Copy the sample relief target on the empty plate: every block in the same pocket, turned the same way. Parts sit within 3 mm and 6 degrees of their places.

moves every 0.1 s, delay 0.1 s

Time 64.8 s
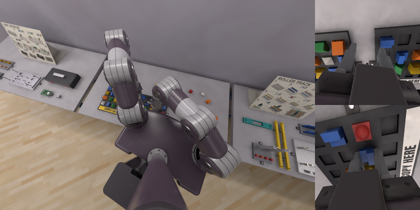C569 R499717315500600500471500404029e510592298 L457706353501600500585500448048e459579348

R501499499500500500508
hold
hold
hold
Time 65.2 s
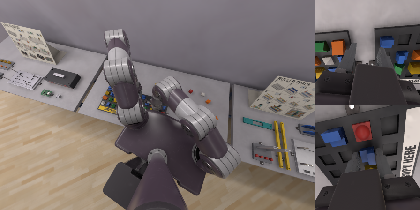C569 R499717315500600500471500404037e510592298 L457706353501600500585500448048e459579348

hold
R500498498
R500495498
R500488498 L504499499
R501477499 L511499500
R504473499500498500500 L523499501500501500500
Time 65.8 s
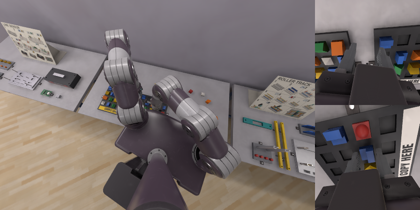C569 R499713314500600500471500404037e511590298 L458706353501600500585500448048e460579348

R512482500500494500500 L539499503500502500500
R524492500500489500500 L550499504500502500500
R540497502500484500500 L555499505500502500500
R551498503500481499511 L555499504500502500500
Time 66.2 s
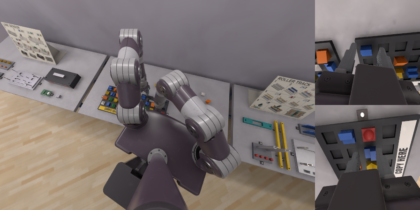C569 R504707315500600500479500402037e515582298 L472706355500600500584500446048e473579349

R555499504500481499500e519497508 L554499504500502500500e547501501
R555499503500481499500e519499507 L553499504500502500500e544502496
R555499504500481500500e522499507 L554499504500502500500e541504489
R556499504499481500500e547498513 L555499505501502500500
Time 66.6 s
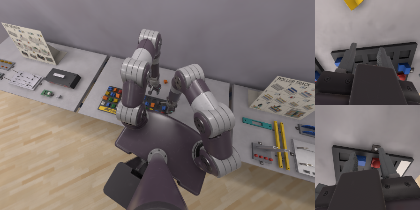C569 R528707316501600500510500401048e529580304 L496706357500600499583500444048e492579349

R557498504499480500500e549497510 L556498505501502499500
R556499505500480500500e549499505 L555499505500502499500
R555500504500481499500 L555500504500502499500
R555498506500481499500 L555498505500502499500
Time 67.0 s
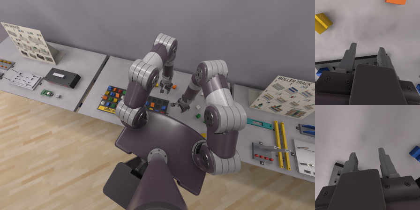C569 R550706317499600500538500408048e548579308 L519706360499600500581501441048e508581343

R556498505500481499500 L554498504500502499500
R556498506500481499500 L554498504500502499500
R554498506500481499500 L553499505500502499500
R554499505500481499500 L553499505500502499500
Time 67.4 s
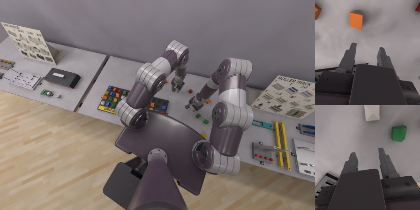C569 R573706319500600500562501422048e568579309 L541706363499600500579501439048e520586338

R555499505499481499500e542503490 L553499505500502499500
R556498507499481499500 L553500505500502499500
R556497507499479500500 L551503504500502499500
R551496506500480500500 L547501504501502499500
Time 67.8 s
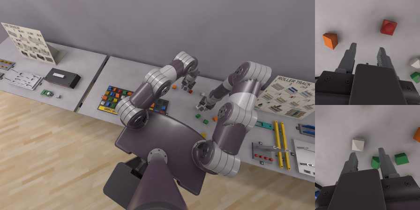C569 R595706320500600500581500442048e585581306 L563706365499600500577500437048e529596334

R535499501500484499500 L532506502500502499500
R521499501500489499500 L519507502
R508499501500495499500
hold
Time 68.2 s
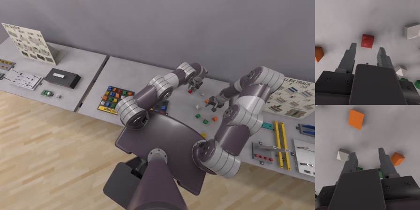C569 R608707321499600500591500459048e595582302 L576709366499600499576500435048e533609331

hold
hold
R499499499
hold
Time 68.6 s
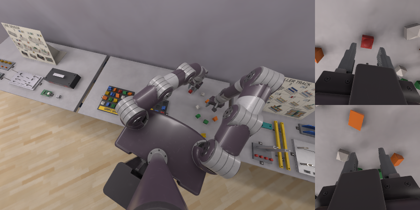C569 R608706321500600500591500460048e595583301 L576709367500600500576500435048e533610331

L498499500
L498499501
hold
hold
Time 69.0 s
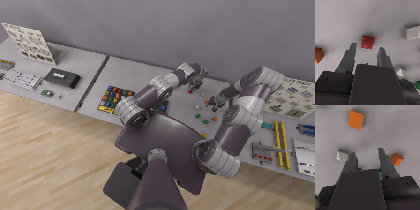C569 R608706321500600500591500459048e595583301 L576709367500600500576500435048e533610331

L499499499
hold
L498505499
L498512499
L498517499501501500500
L498518499
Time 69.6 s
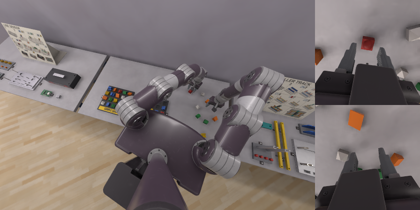C569 R608706321500600500591500459048e595583301 L576712367500600500576500435048e533613331

L498515499
L499509499
L499504499500500499500
hold
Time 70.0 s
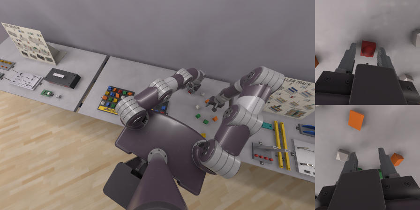C569 R608706321500600500591500459048e595583301 L575718367499600500575501434048e533620330

hold
L499499499500500500469
hold
L499500500
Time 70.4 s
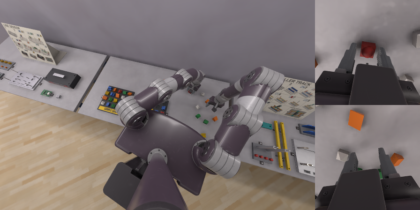C569 R608706321500600500591500459048e595583301 L575719367500600500575500434044e533620330

hold
hold
L498500499
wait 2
R499499501500495500500 L498488499
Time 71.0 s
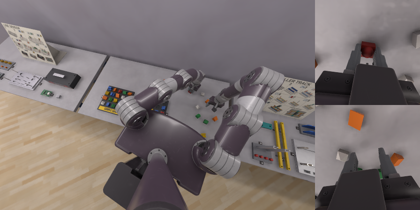C569 R608706321500600500591500459048e595583302 L576719367500600500575500434029e533621331

R500499503500491500500 L497476499
R500498505500488500500 L491469497500498500500
R500498507500486499500 L480471494500496500500
R501498509500484499500 L466475490500494500500
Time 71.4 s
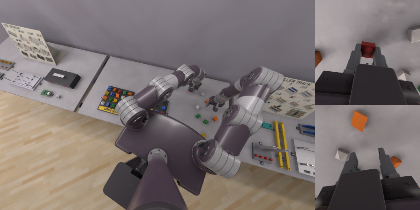C569 R609707322500600500595500470048e595583301 L574712366500600500576500435029e533610331

R501499509500484500500 L453482486499493501500
R501499509500484500500 L447489484499493501500
R501499509500484500500 L445494484499493501500
R501499509501484499500 L445497485500492501500
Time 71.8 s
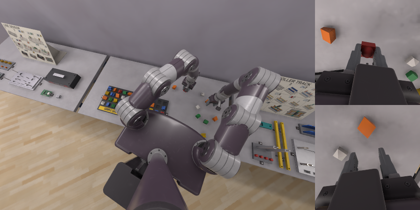C569 R610706326500600500600500493048e595585303 L558704362501600500582500442029e528590333

R501499508500484499500 L445499485500492501500
R501499508500484500500 L445500484500493501500
R501499509500484500500 L445500483499493501500
R501499509500484500500e499504501 L445499484499493501500e478489512
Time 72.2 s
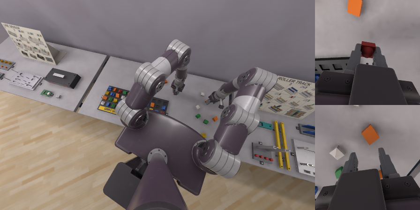C569 R611706330500600500599500517048e594586303 L535704355501600501587500451029e519581335

R502499509500485500500 L445499484500492501500
R502499509500485500500 L445500484500492501500
R501499509501484499500e498504501 L446500484500493501500e471497515
R501501508501484499500 L447501484500493500500e468499516
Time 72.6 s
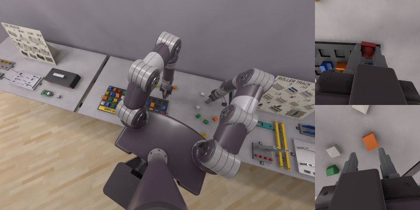C569 R612706334500600499592501539048e594588304 L513703348500600500592500461029e508577339

R501503507500485500500 L450502485500493500500e467502515
R501505506500487500500 L462503488500494501500
R501506503500490500500 L476503492500495501500
R501504500 L488502496
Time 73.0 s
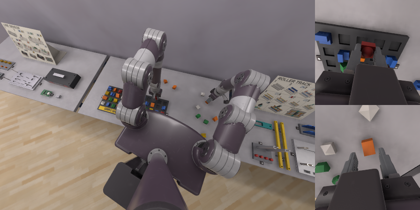C569 R613708338500600500582500558048e594591305 L494704343501600500595499470029e496577345

hold
hold
hold
hold
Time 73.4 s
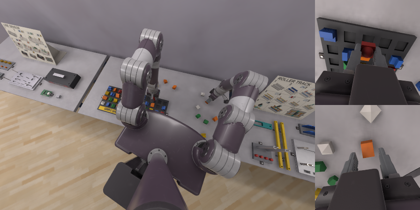C569 R613709338500600500579500561048e594593305 L491705342500600500596500472029e493578346

hold
R500506499 L500508499
R500513499501499500500 L500517498
R499517499 L500521499
R500516500 L500519499
